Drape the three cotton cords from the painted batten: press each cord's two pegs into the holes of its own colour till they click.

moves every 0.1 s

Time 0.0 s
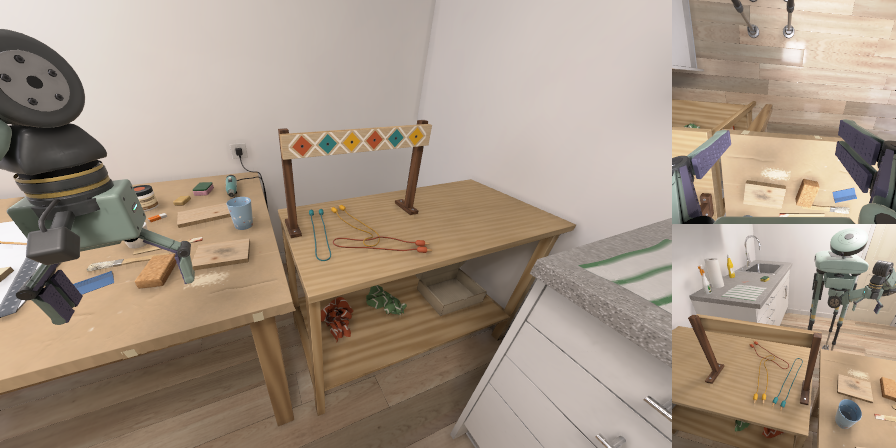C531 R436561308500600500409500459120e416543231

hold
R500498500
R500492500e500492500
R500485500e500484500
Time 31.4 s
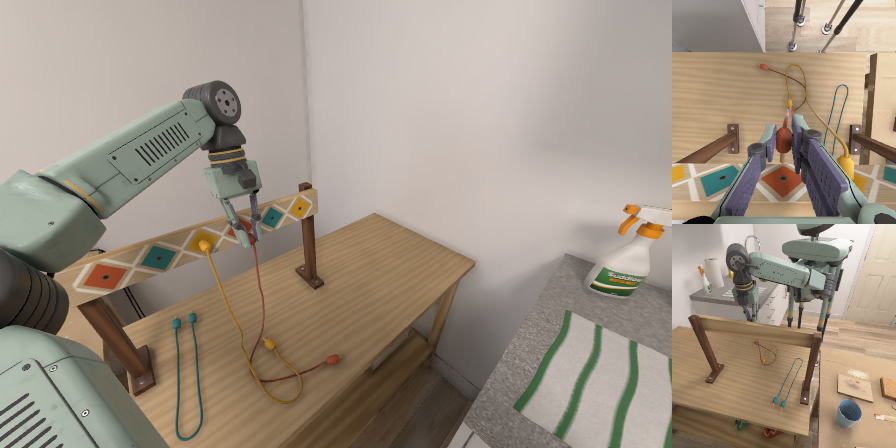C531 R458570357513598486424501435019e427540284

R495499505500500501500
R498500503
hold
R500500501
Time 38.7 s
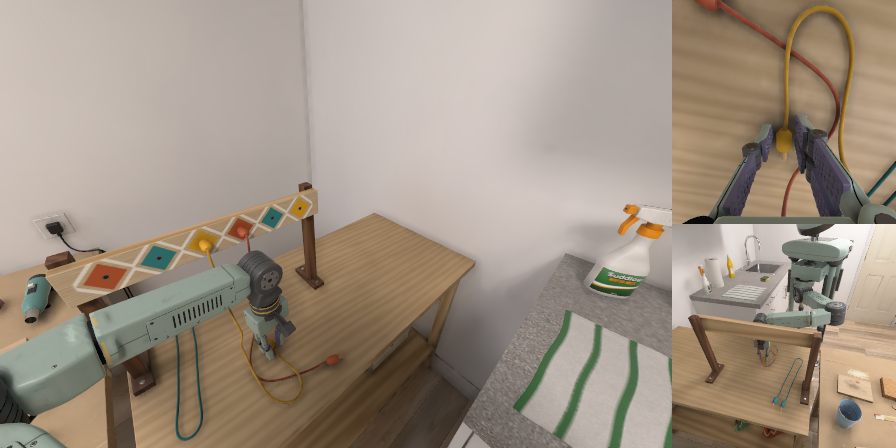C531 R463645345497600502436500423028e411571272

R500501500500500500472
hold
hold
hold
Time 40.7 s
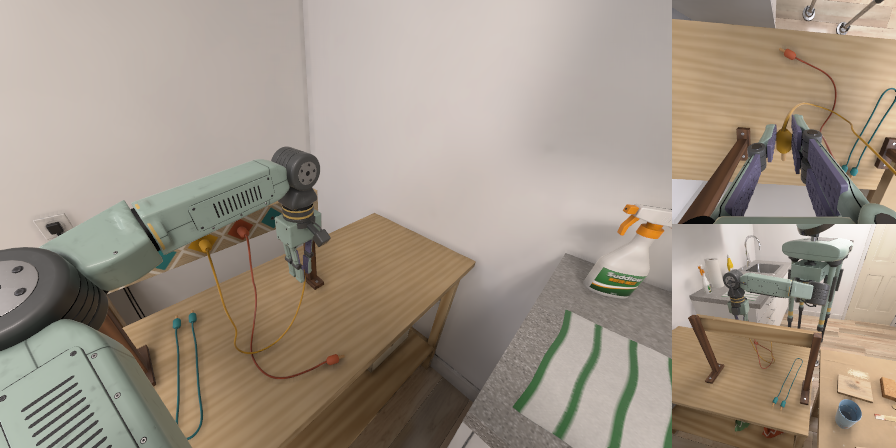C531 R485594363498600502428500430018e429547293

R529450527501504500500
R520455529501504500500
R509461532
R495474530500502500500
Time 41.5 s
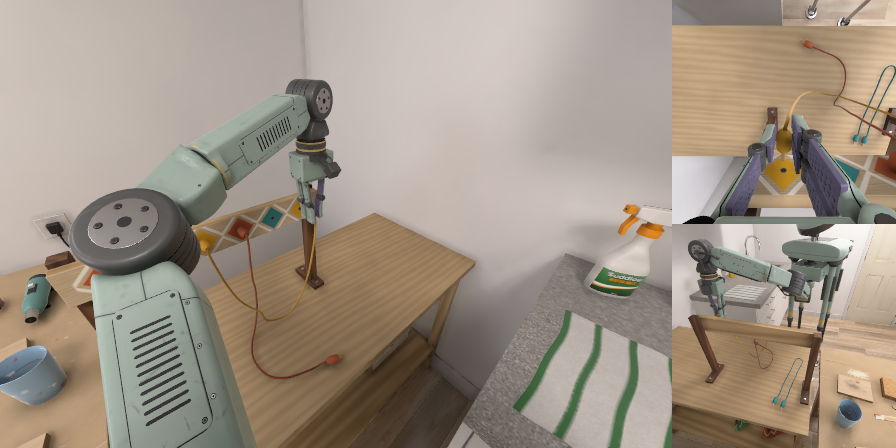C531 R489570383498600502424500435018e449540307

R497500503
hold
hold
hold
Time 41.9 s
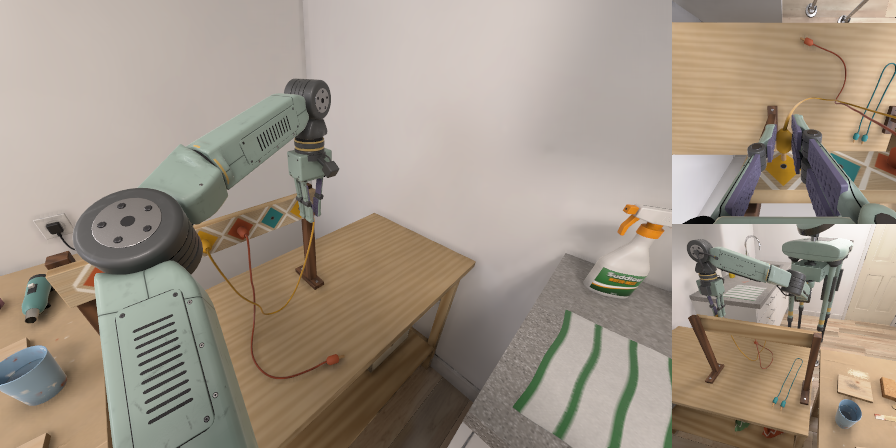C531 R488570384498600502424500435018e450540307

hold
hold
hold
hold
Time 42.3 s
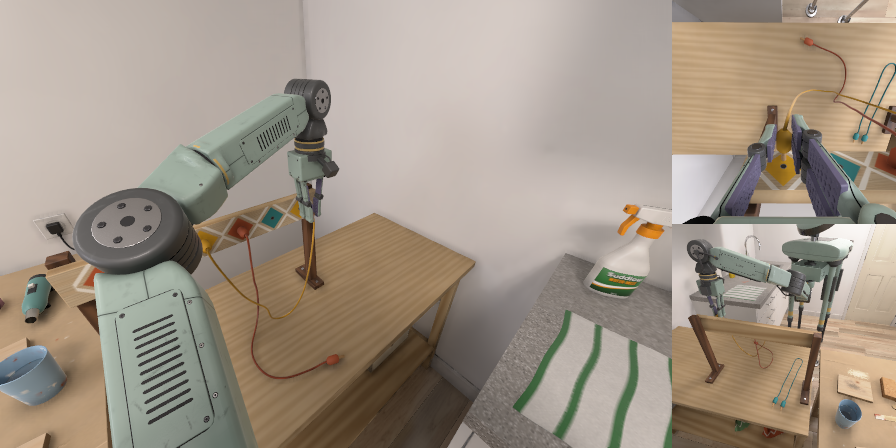C531 R488570384498600502424500435018e450540307

hold
hold
hold
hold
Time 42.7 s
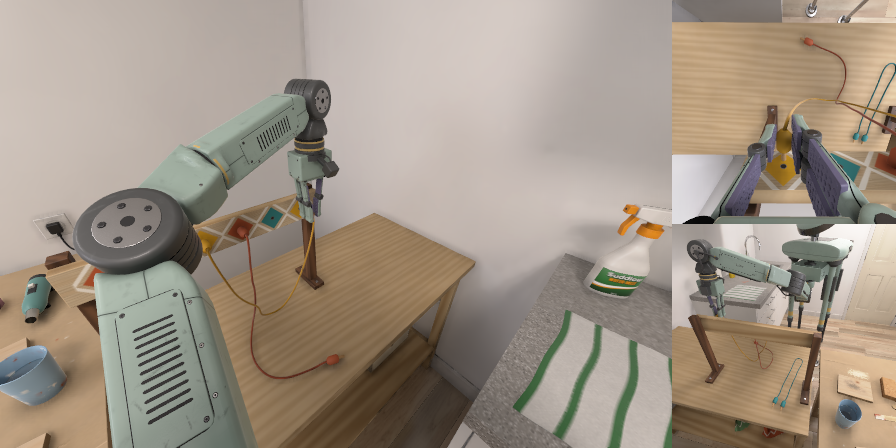C531 R488570384498600502424500435018e450540307

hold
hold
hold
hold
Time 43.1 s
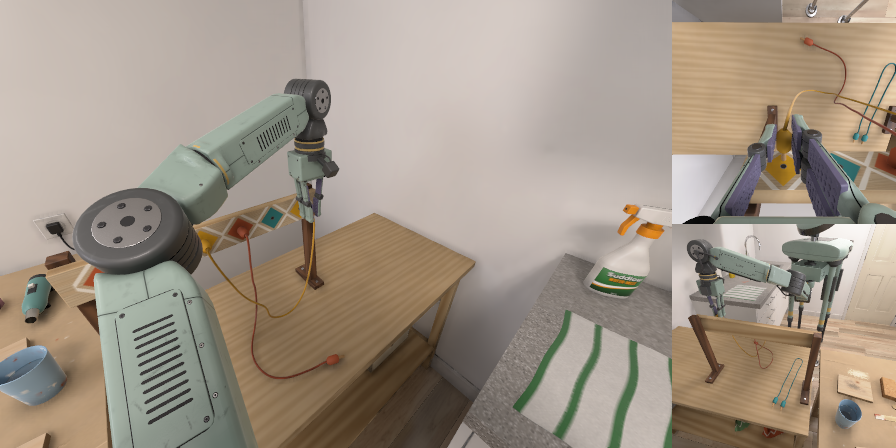C531 R488570384498600502424500435018e450540307

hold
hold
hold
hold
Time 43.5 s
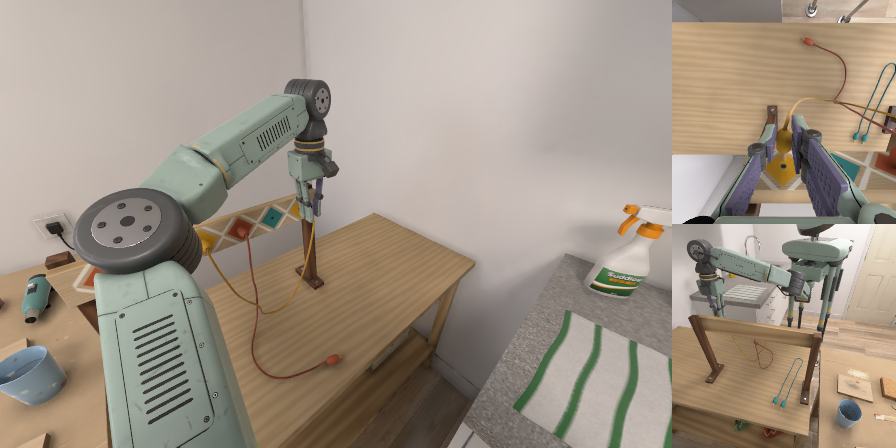C531 R488570384498600502424500435018e450540307

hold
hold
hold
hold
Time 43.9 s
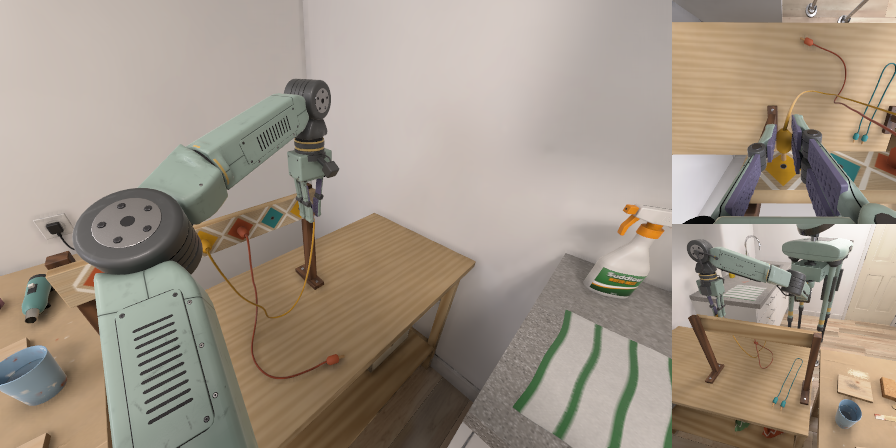C531 R488570384498600502424500435018e450540307

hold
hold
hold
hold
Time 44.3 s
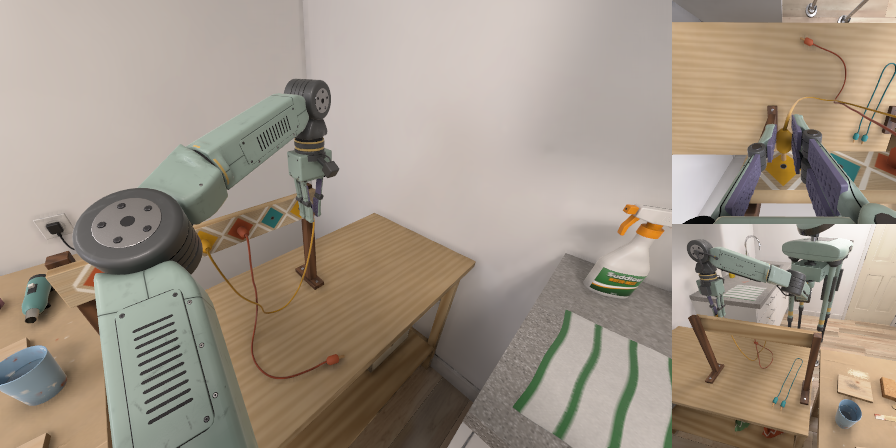C531 R488570384498600502424500435018e450540307

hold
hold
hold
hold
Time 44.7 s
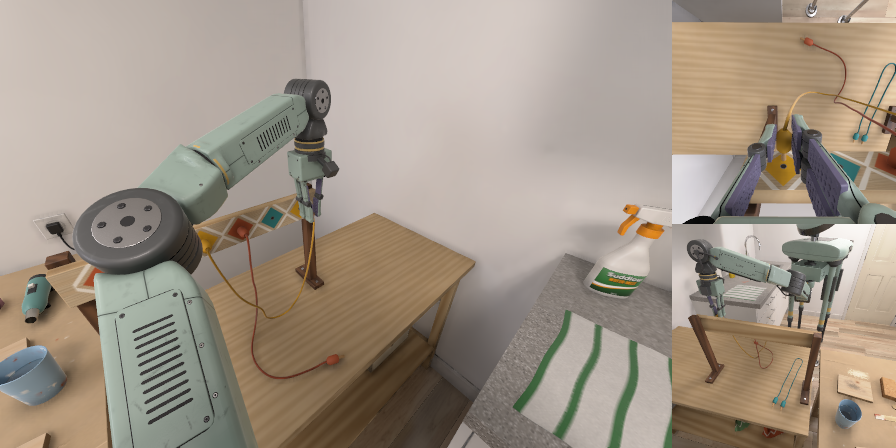C531 R488570384498600502424500435018e450540307

R497501504
R495502507
R493502509
R493501509
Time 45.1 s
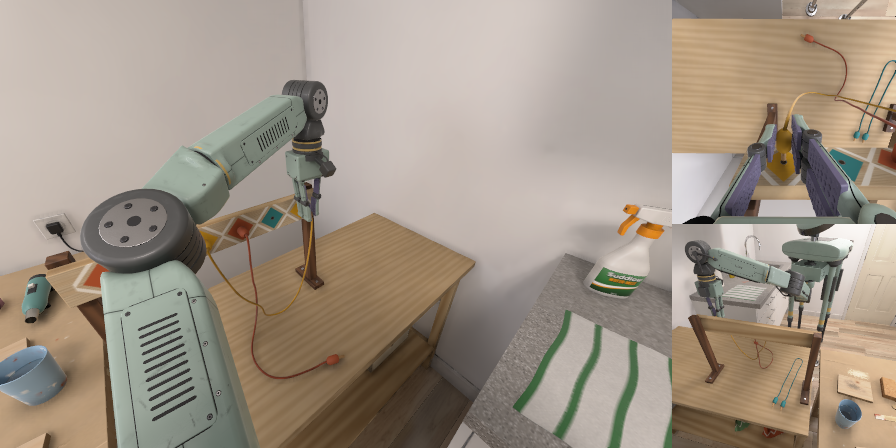C531 R487571386498600502424500435018e451540309

R493500509
R493500508
R495500507
R497501504501500500510
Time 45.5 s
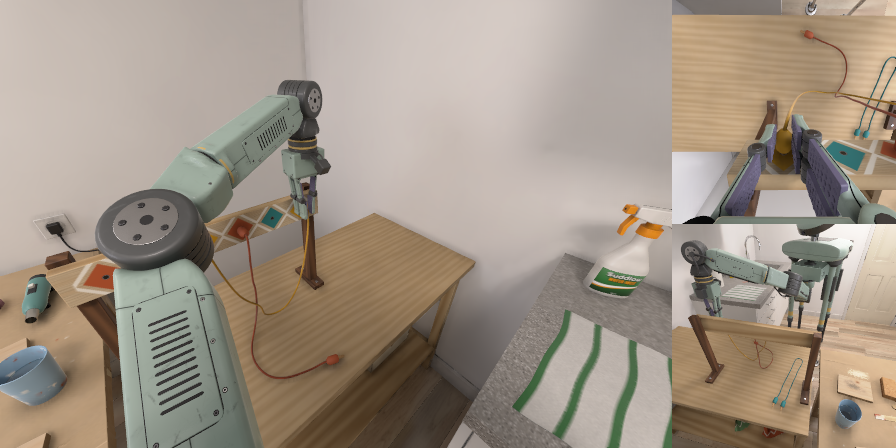C531 R484571389499600501424500435018e452541310

R497501504502500500509
hold
hold
R501499499500500501500
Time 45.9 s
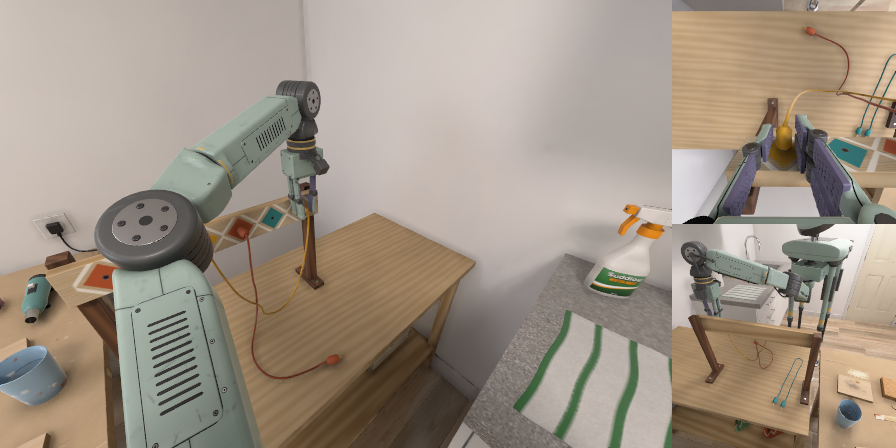C531 R484571390499600503424501435028e452541310

R504497494
R507496489
R506495484
R501495483
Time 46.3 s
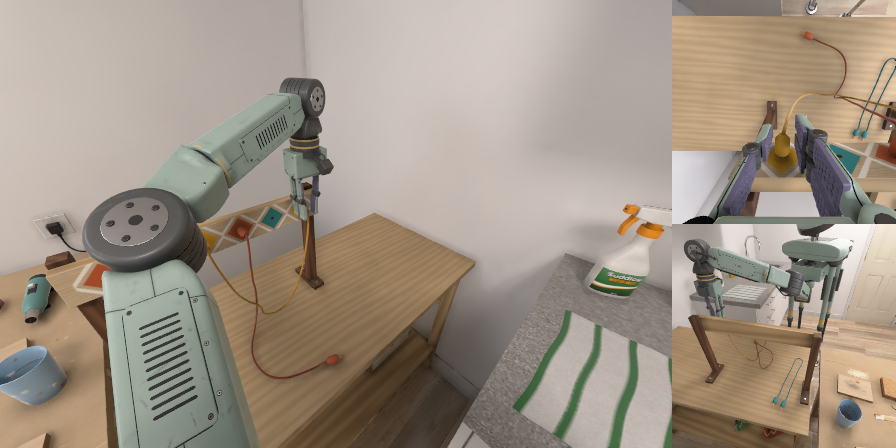C531 R486569386498600503424500435028e450540308

R497498487
R493501494
R491503503
R490503509
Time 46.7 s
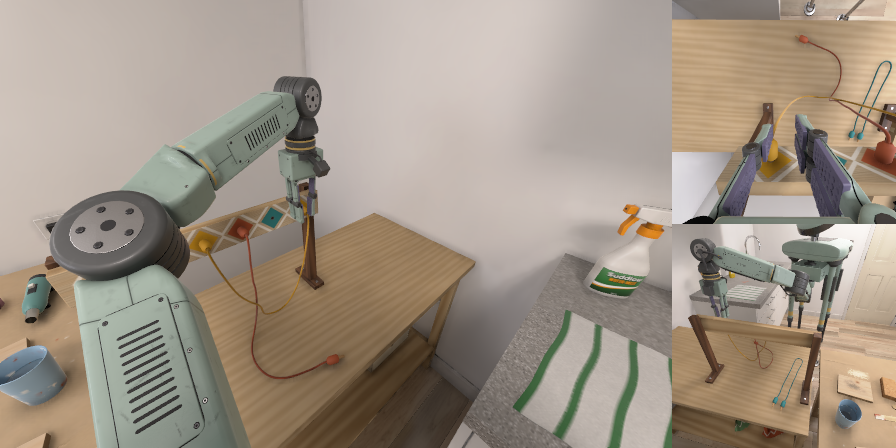C531 R484569382498600503424500435028e447540305

R487503513
R483504515
R485505513
hold
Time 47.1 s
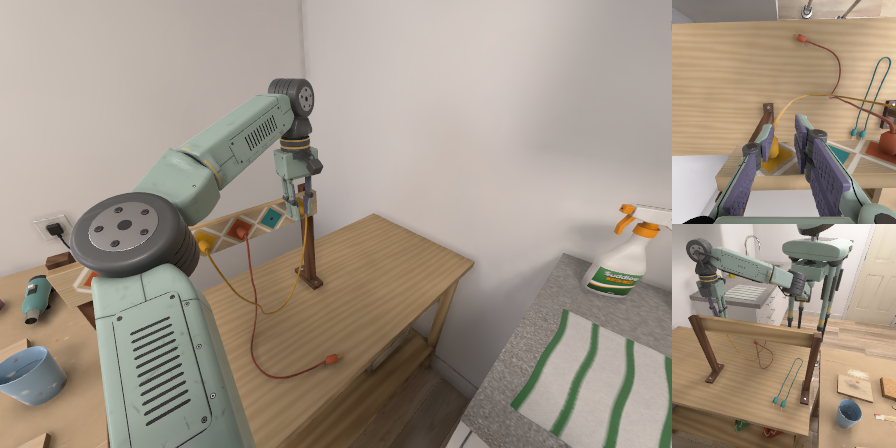C531 R481569385500600500422500438027e448541308

hold
hold
hold
hold
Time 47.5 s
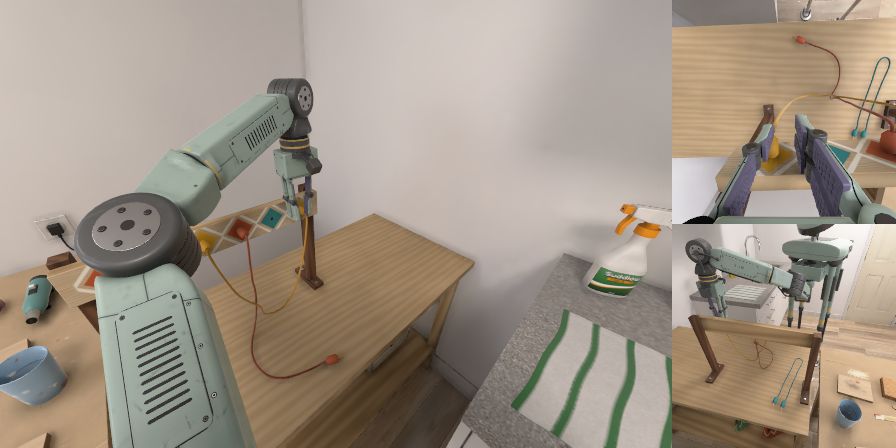C531 R481569385501600499421500438027e448541309

hold
hold
hold
hold
hold
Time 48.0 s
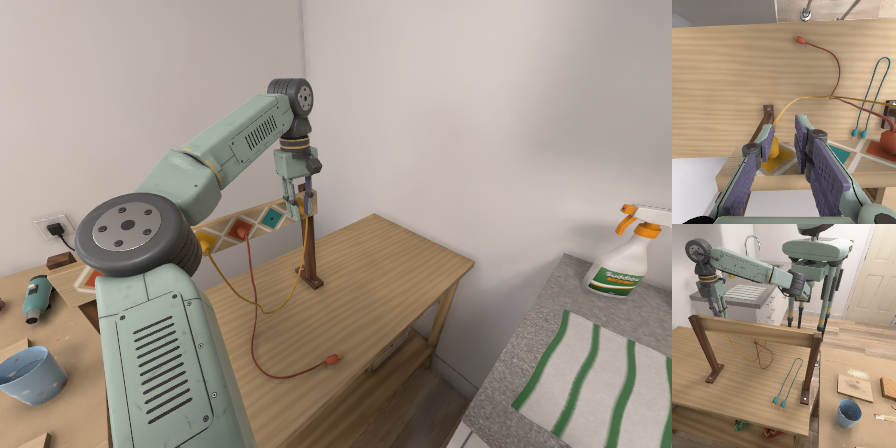C531 R481569385501600499421500439027e448541309

hold
hold
hold
hold
R496503500
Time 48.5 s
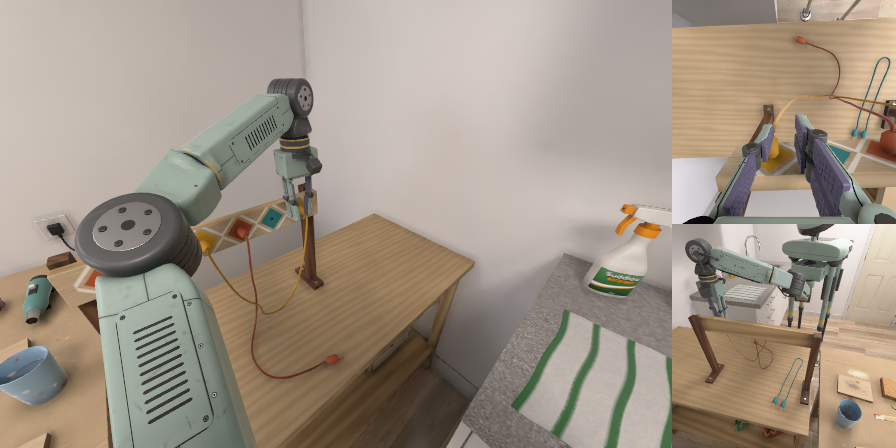C531 R481569385501600499421500439027e448541309

R507503487504496503500e488491485
R519506472502502502500e485492482
R527510462499510502500
R523526461497525502500
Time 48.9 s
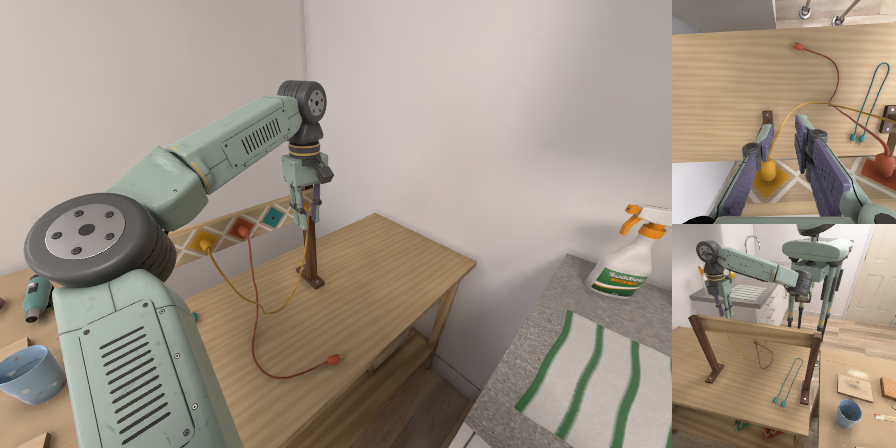C531 R488571375498600502419499442028e443539302

R515545464494538502500
R511555465493544503500
R512555465493545504500
R512555465494546505500
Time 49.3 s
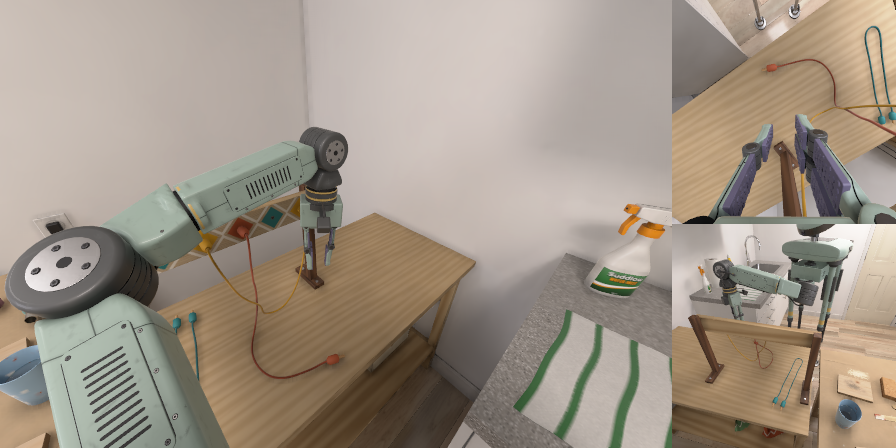C531 R494592360492600496400492496028e435550301

R511555466495546506500
R510554467497545507500
R510554466498545507500
R510551468499542507500e496518502
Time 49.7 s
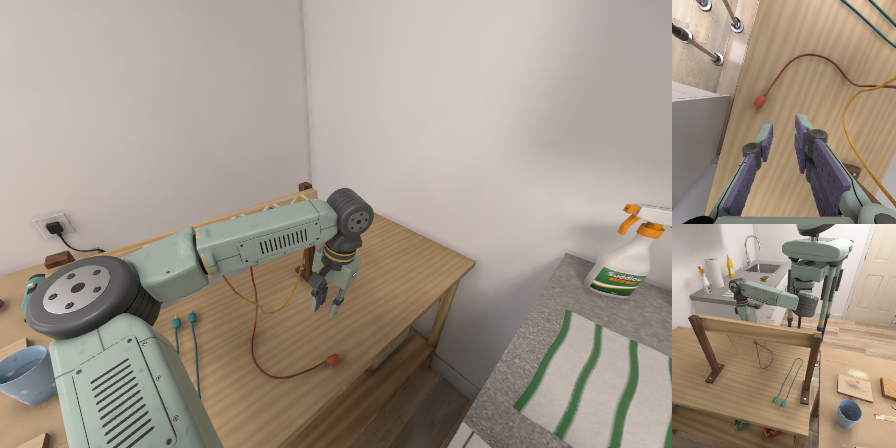C531 R498612347482598500416485552028e431561302

R509545473499537506500
R508537477500531505500
R506528482500523503500
R504519488500516502500
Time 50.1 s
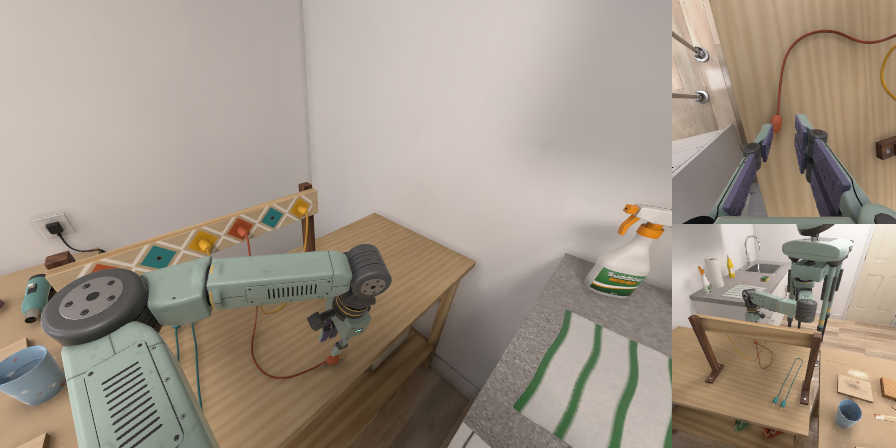C531 R502631336476596511457479588028e430566303

R502511493500509501500
R501506497500505500500
R500503498500503500500
hold
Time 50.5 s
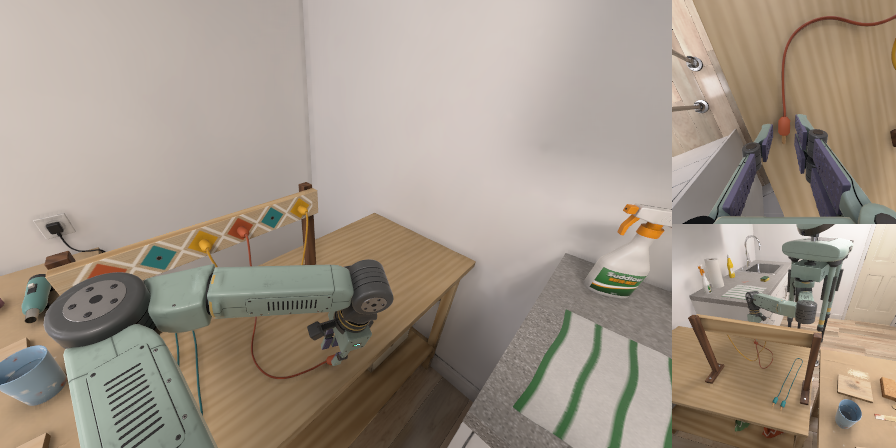C531 R502634334476596514466478592028e430567303

hold
hold
R498510501500497500500
R496520503500495500500
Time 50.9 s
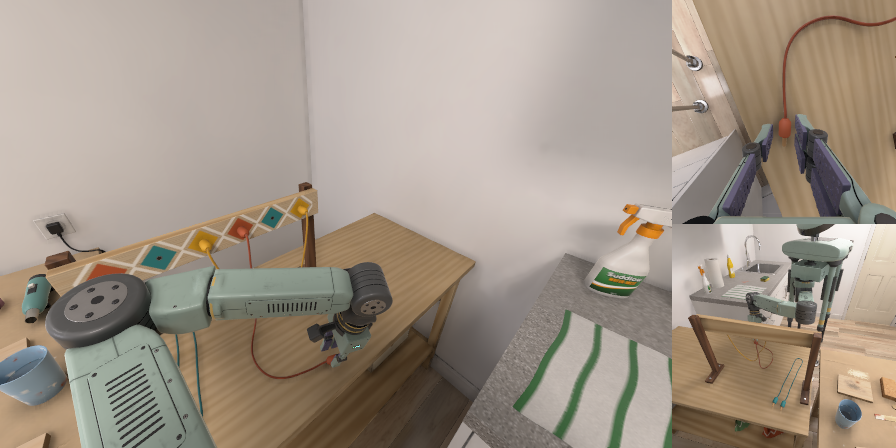C531 R502637334475596513464478591028e430568303

R496523503500495500500
R496520503500495500500
R497515502
R498509501500498500500
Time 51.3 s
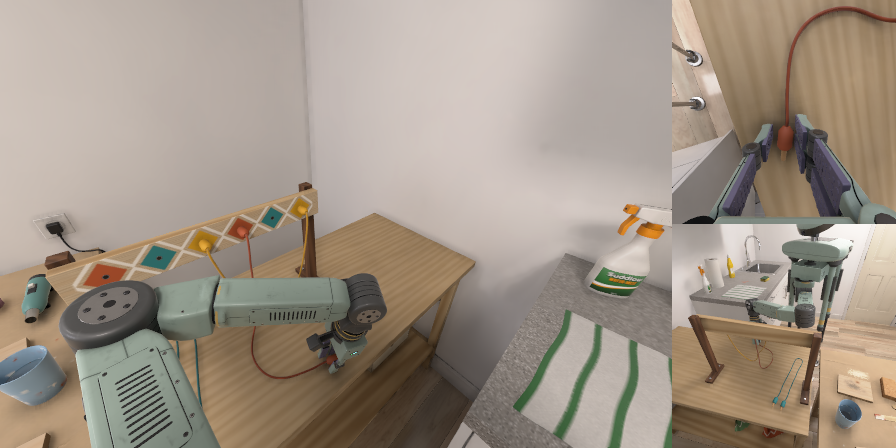C531 R500644335475596512459479589028e430572304

R499504500
R499502500
hold
hold
R500501500500500500472
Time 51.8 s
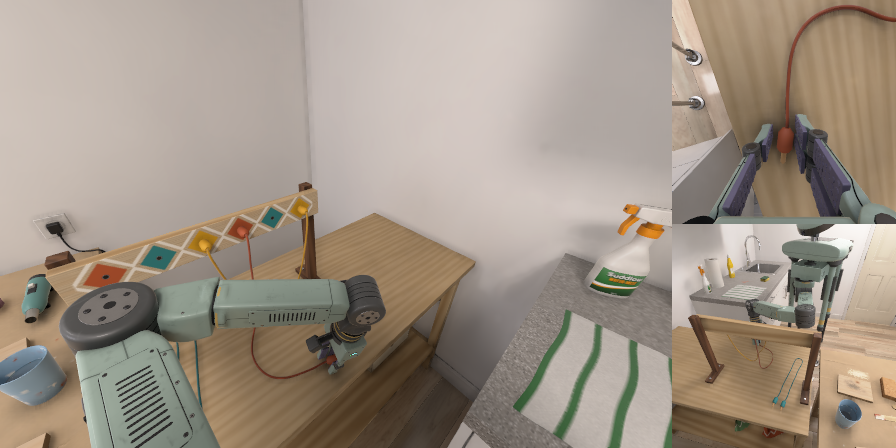C531 R500645335475596512459478588028e430573303

hold
hold
hold
hold
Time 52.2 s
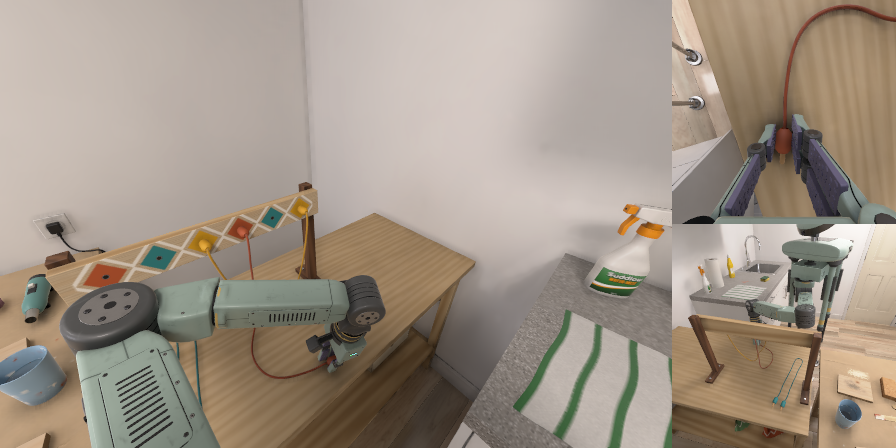C531 R500646335475596512459478588019e430573304

hold
hold
hold
R500484500500499500500
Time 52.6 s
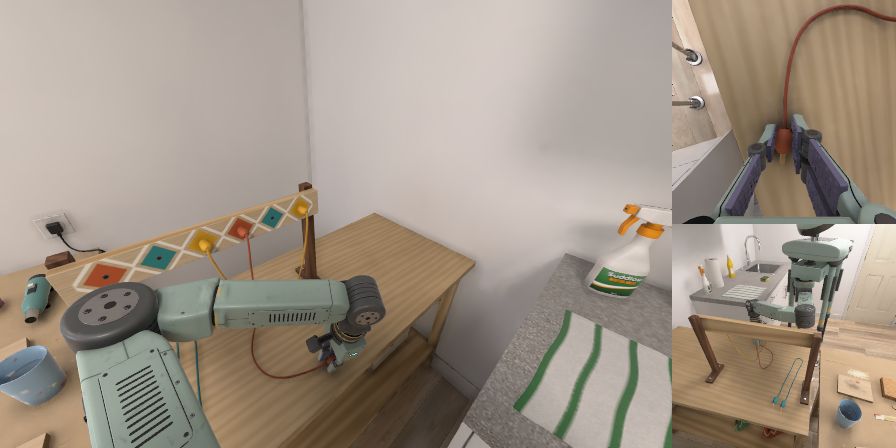C531 R500646335475596512459478588018e430573304

R498468499500498500500e496487494
R490457497500494500500e491479486
R480456493499488499500e491463476
R467457489498479499500e484461464
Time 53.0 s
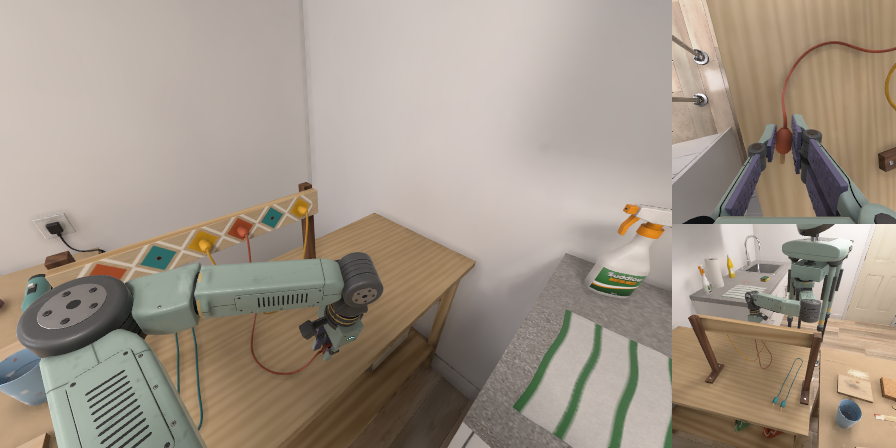C531 R497632334474596510453478586018e427563297

R458462486497472498500e480475458
R453465485496469497500e477485453
R451465485497467497500
R452466484497468498500
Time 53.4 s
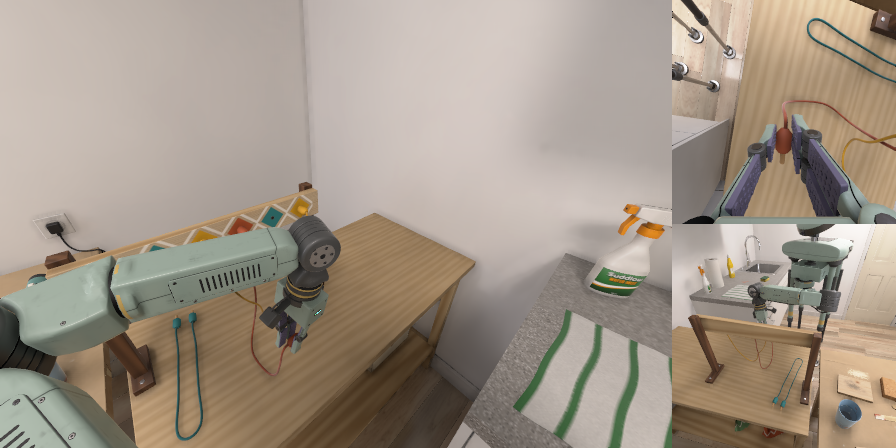C531 R478614328478597495419485557018e418554278

R451465484497468497500
R451466484498468497500
R452466485499468497500
R451465484499467497500
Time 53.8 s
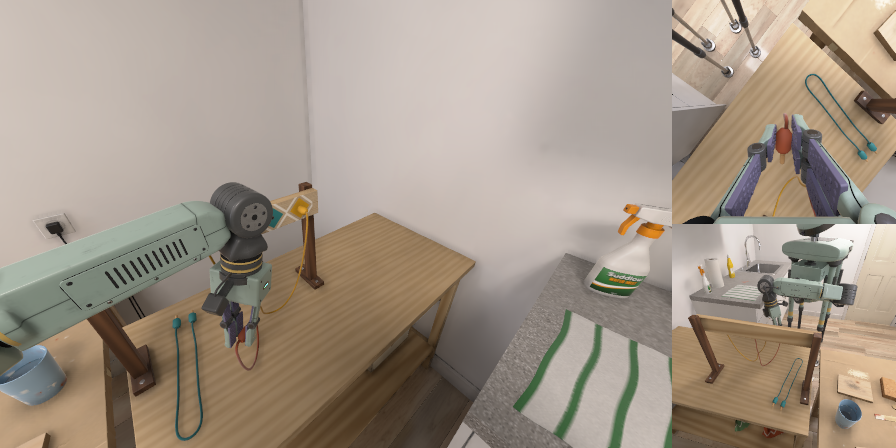C531 R457600321488598485402490514018e413550257

R452466484499468496500e500488458
R452467485500468496500e503487461
R453467486500469497500
R453467486501470498500
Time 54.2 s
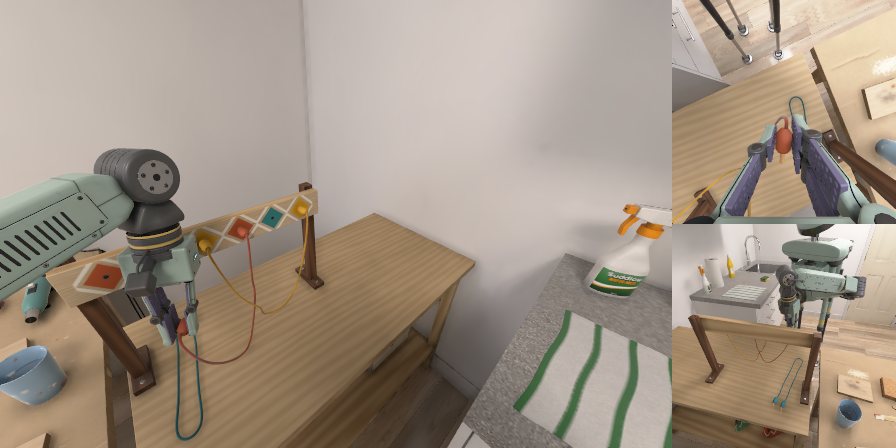C531 R440587315501598482404496474018e413546241

R454468488501471498500
R456471497501476498500
R461477509501483498500e504490507
R470486517500491500500e503492517
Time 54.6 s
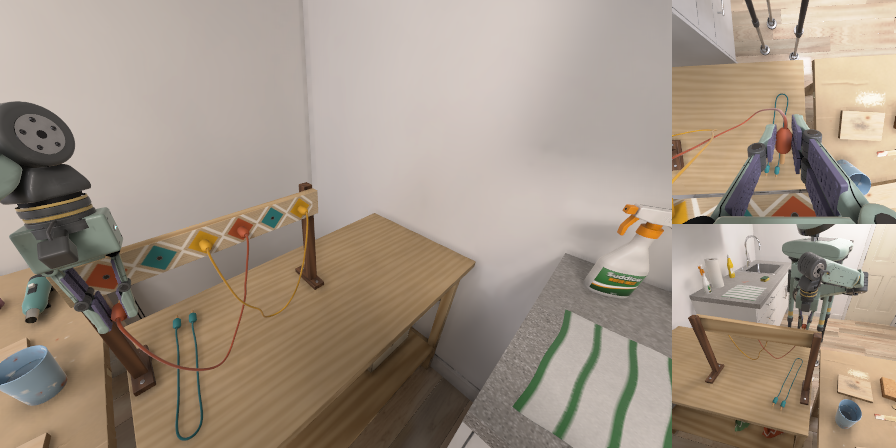C531 R419573313512598486422501438018e415543237

R478491519500496501500e502494520
R487496515e502496516
R492498510e502496510
R496499506
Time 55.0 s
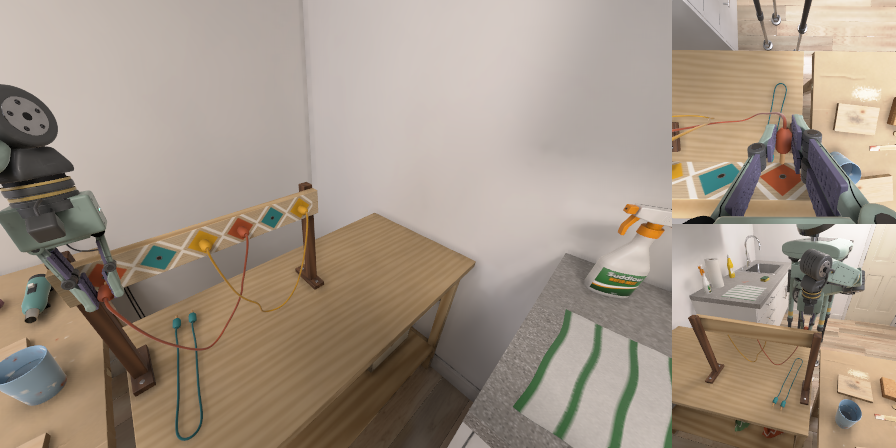C531 R412570319512598486424500435018e416540243

hold
hold
hold
hold
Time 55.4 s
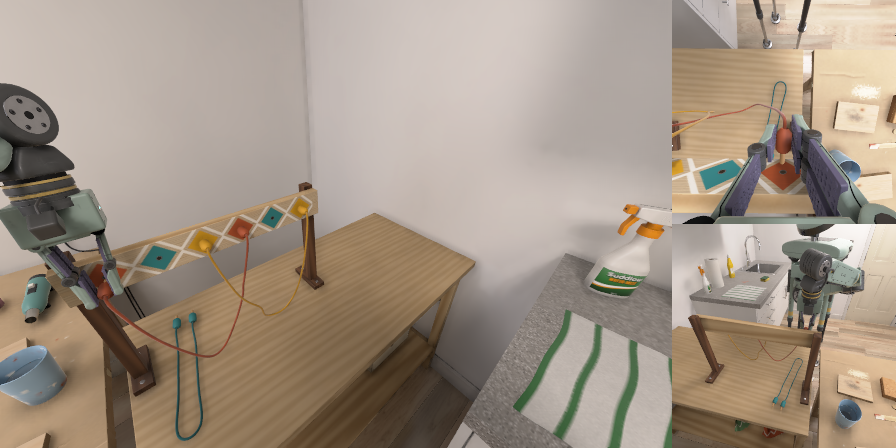C531 R412570320512598486424500435018e416540244

hold
R497501504
R494501508
R493501510
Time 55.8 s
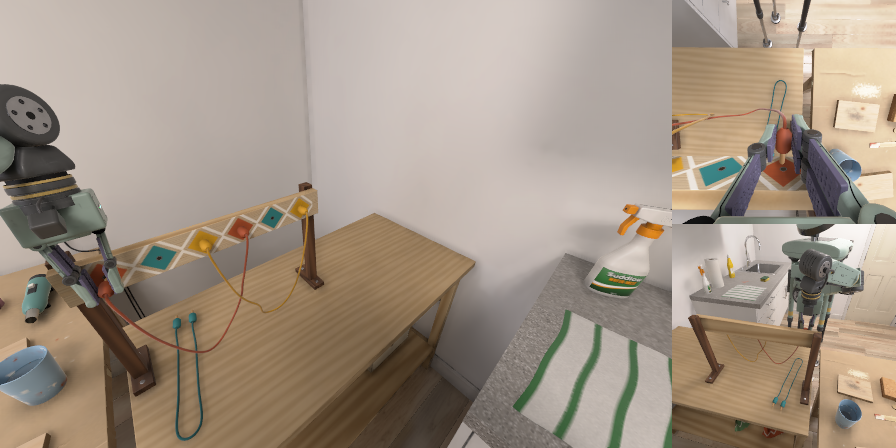C531 R410571321512598486424500435018e416541246

R493500509e502497509
R492500509e503496509
R492500510e502497509
R494500508
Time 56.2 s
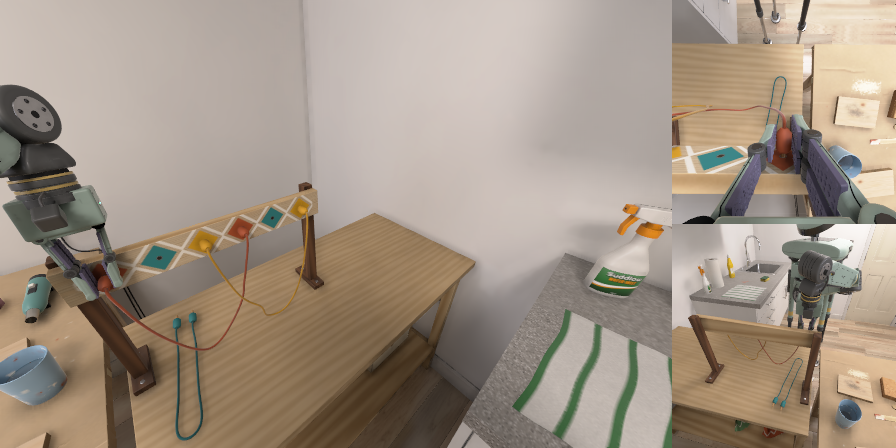C531 R408571324512598485424500435018e417540250

R497500505501500501510
hold
hold
R496501502
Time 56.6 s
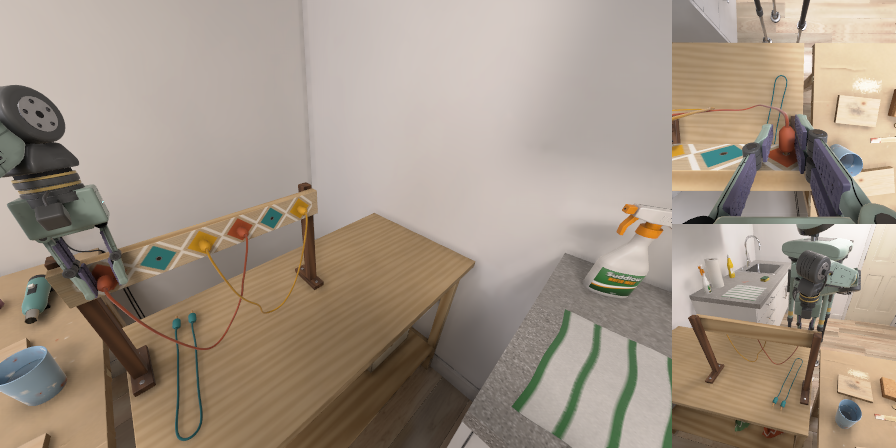C531 R408571325512598486424500435027e416540250

R496500500502500501500
R501498495509500507500
R505496487516500513500e499501452
R507493481513500511500e497509457
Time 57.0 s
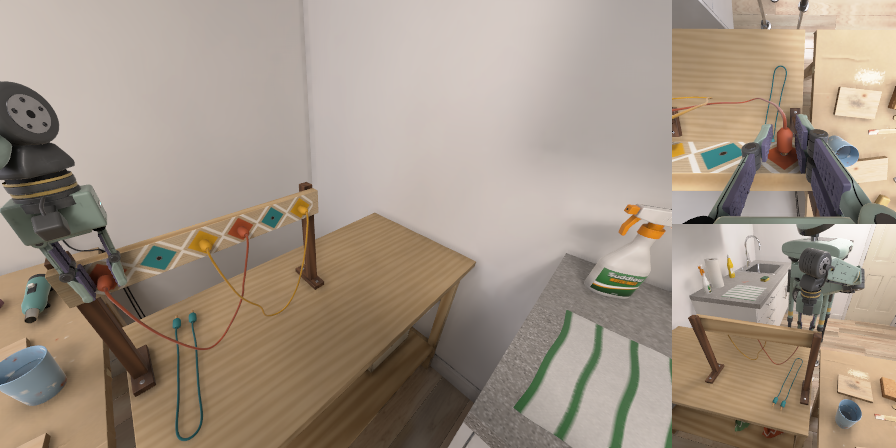C531 R409570323502600497424500435028e417539240

R503494480e497510474
R497499488
R493502495
R491502502
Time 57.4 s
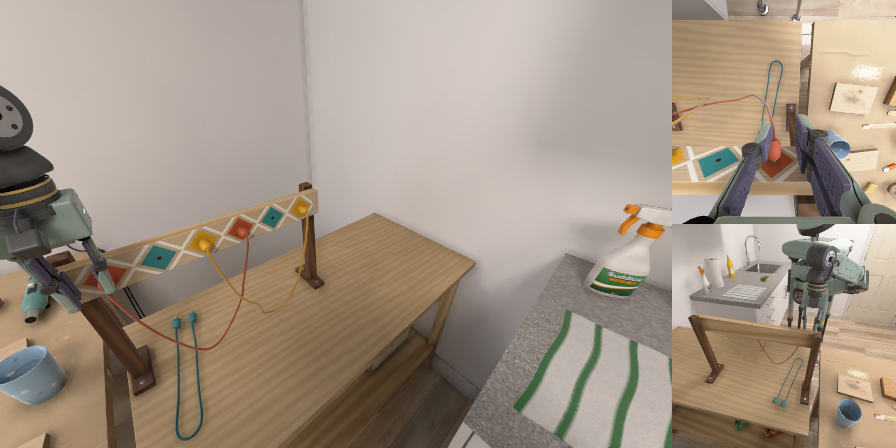C531 R409569318498600503424500435028e416542233

R490503508
R490503512
R488504515
R488504514
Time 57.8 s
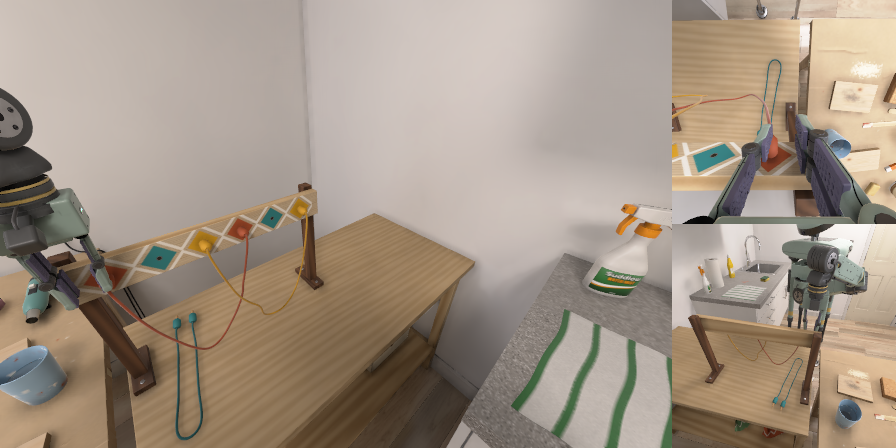C531 R405569320500600500423500436028e415543238

hold
hold
hold
hold
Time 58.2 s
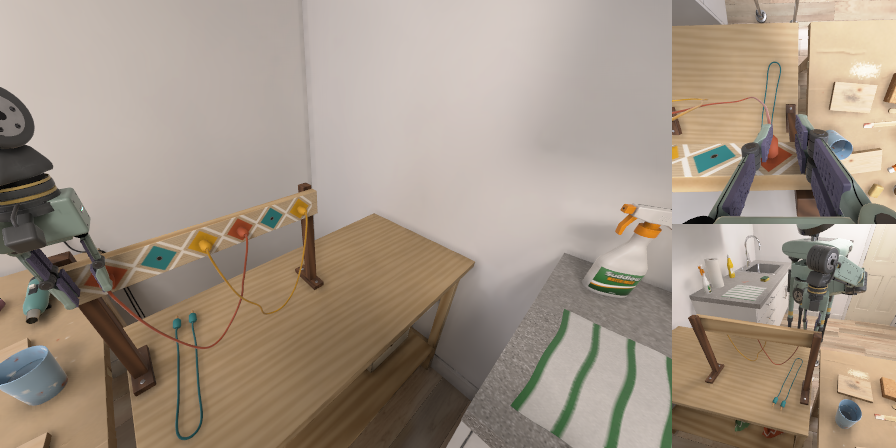C531 R405569320501600499422500437029e414543239

hold
hold
hold
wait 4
R501503499504496503495
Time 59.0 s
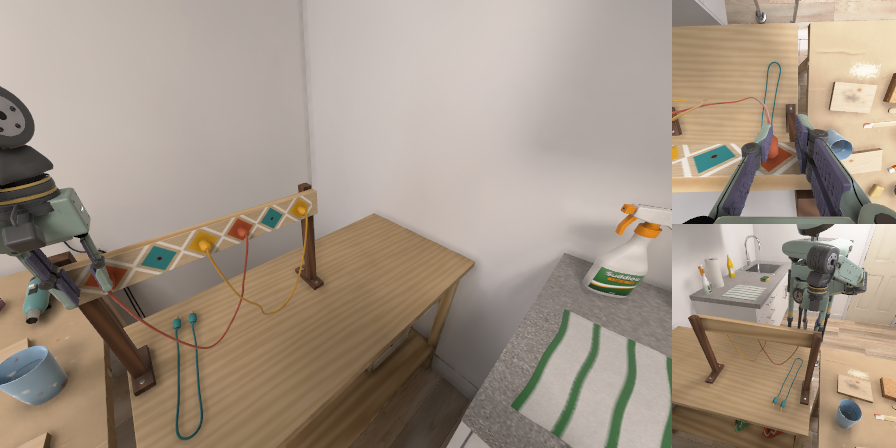C531 R405569320501600499422500437028e414543239

R511502487504497503490
R522509475502499502500
R527519469501501501500
R521539477500504500500e498519469
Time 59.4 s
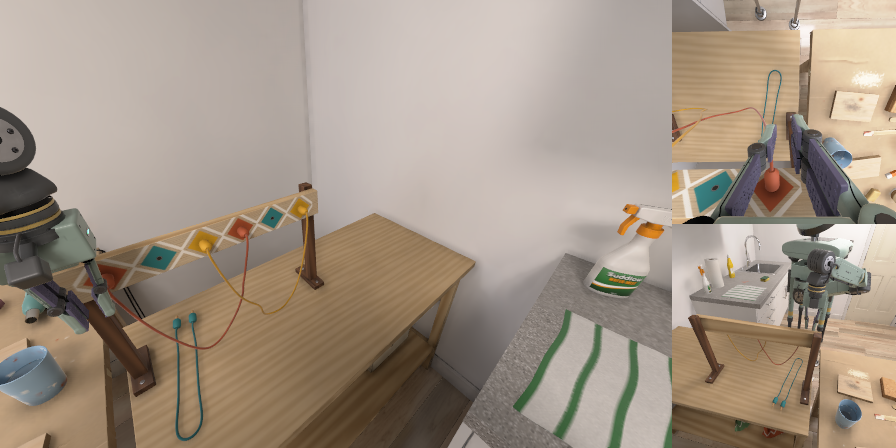C531 R414575310498600502422500437019e415545227

R514557488499506499500e494527478
R510564493499507499500e491533485
R510564494500507499500e492533488
R508564495500507499500
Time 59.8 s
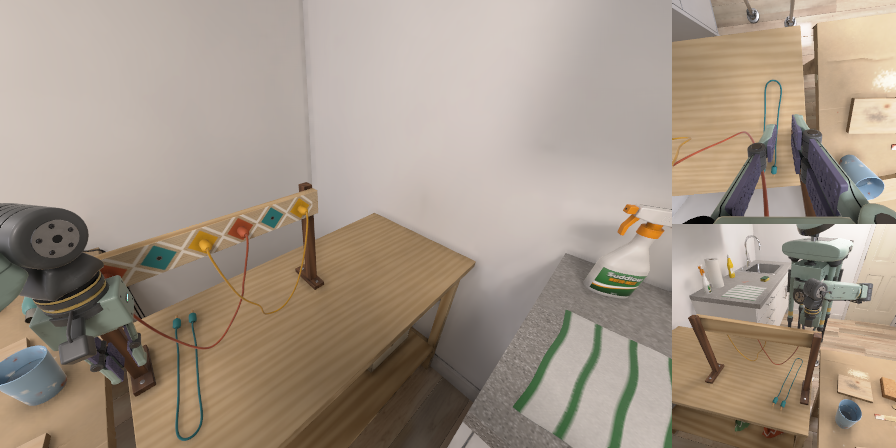C531 R419601307499600502416500445019e413558219

R507564497499507499500
R506561498499506499500
R505553499499506500500
R503544500500505500500
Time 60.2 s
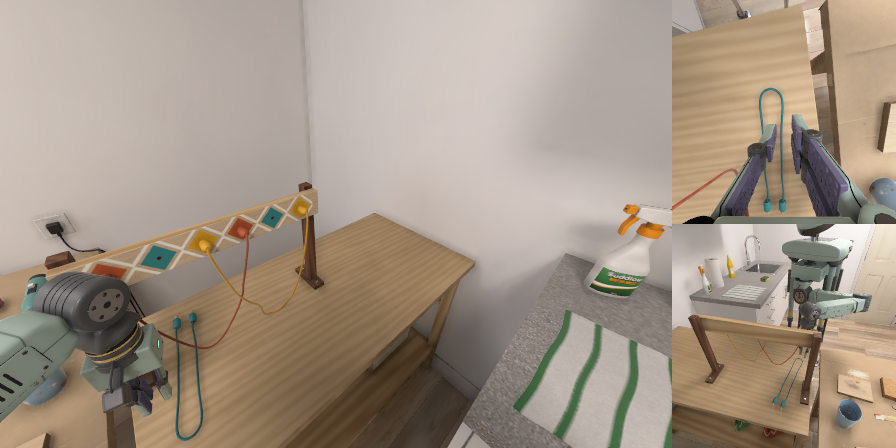C531 R421626306500600500411500454019e410571217

R502534501500504500500
R501523500
R501513500500501500500
R501506499
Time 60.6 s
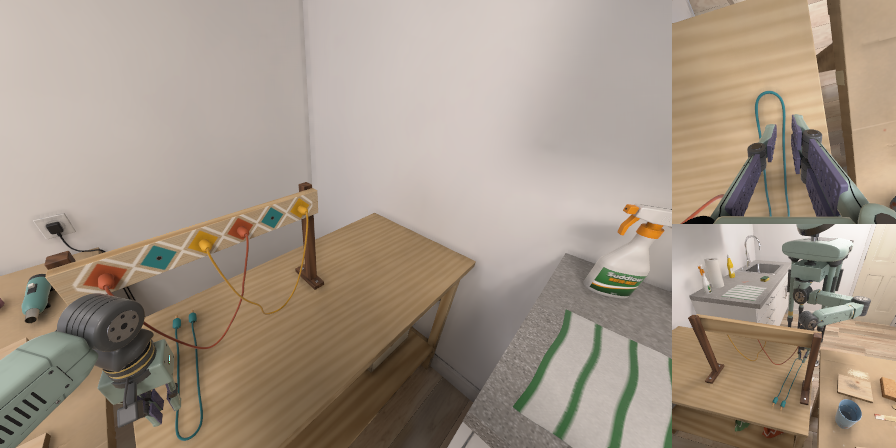C531 R422635307500600500410500456019e410576217

R500503500
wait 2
R500500500
hold
R500502500
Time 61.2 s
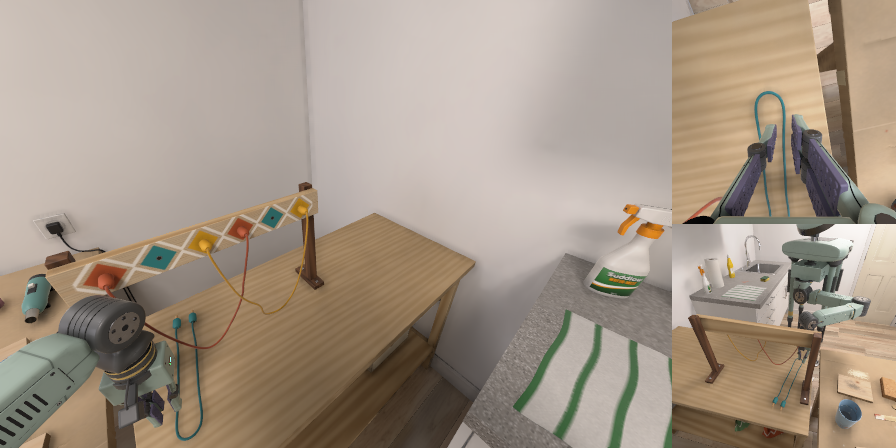C531 R422635307500600500410500456019e410577217

R500510500500501500500
R500519500
R500523500
R500521501
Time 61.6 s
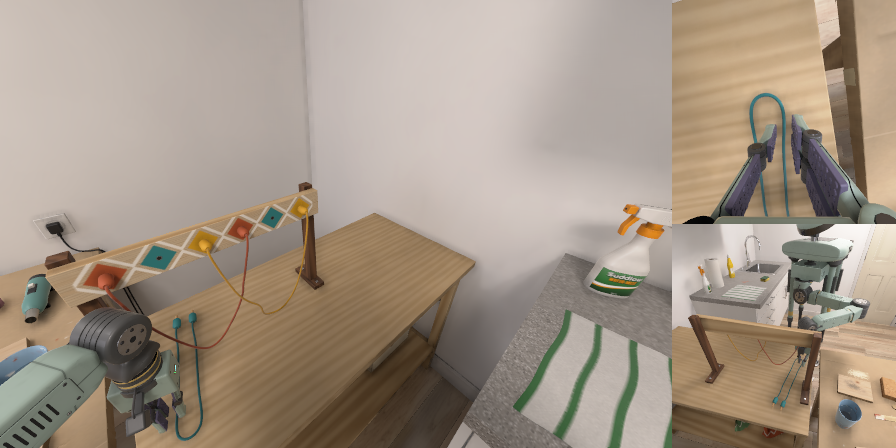C531 R422643307500600500410500457019e409580217

R500515500
R500509500
R499504500
R500502500
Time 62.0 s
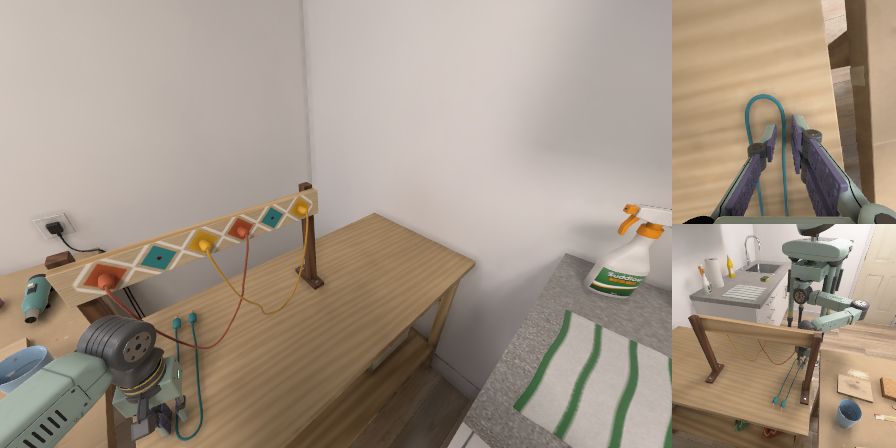C531 R421647307500600500410500457019e409582217

R500501500
R500500500500500500481
R500500500
hold
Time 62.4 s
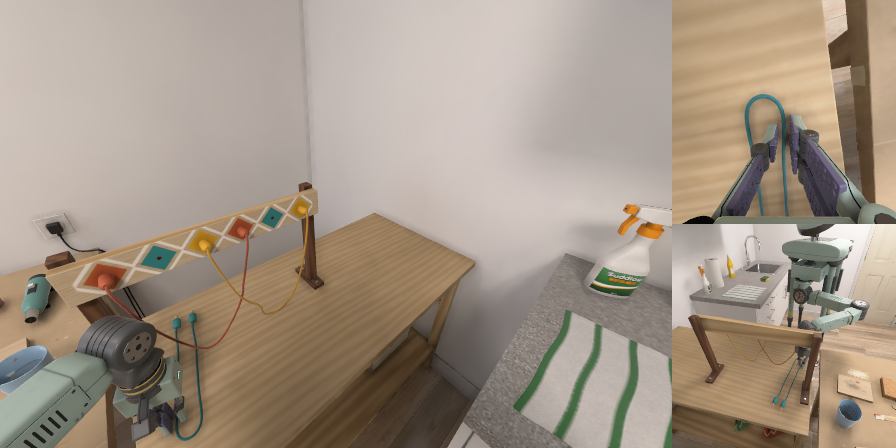C531 R421647307500600500410500457014e409582217

hold
hold
hold
hold
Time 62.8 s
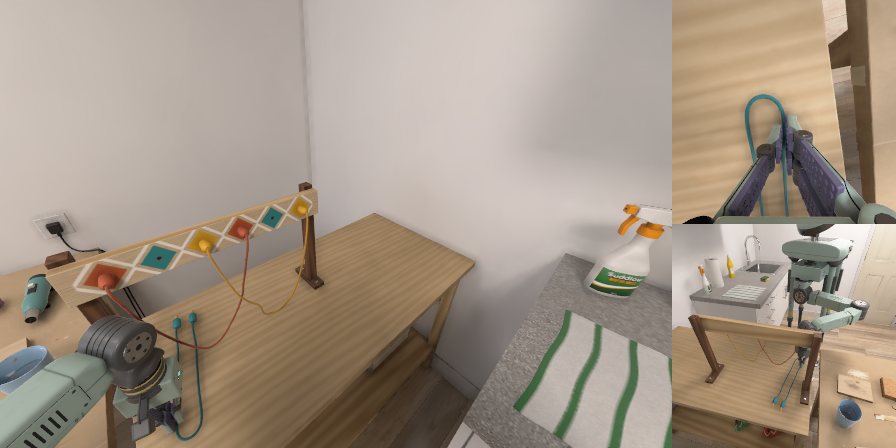C531 R422647307500600500410500457003e409582217

hold
hold
hold
R515496494497496499500
R531492489495492497500
